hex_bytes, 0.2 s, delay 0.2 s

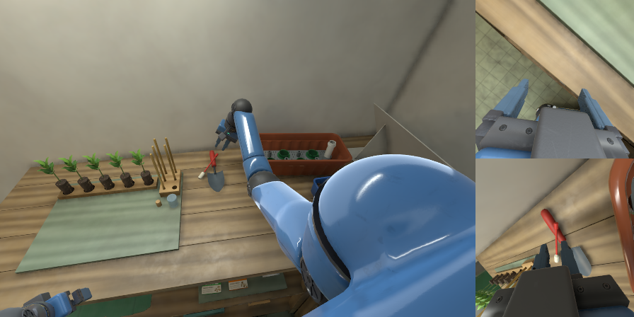R -76 590 716, -41 90 14, 88 43 -22, 24. L -446 644 122, -26 91 33, 78 0 62, 94. Base. Camera 708, 0 68 73, 100 0 0

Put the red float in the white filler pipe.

83182D86E8277F6853BE9800800800800800800000800800800
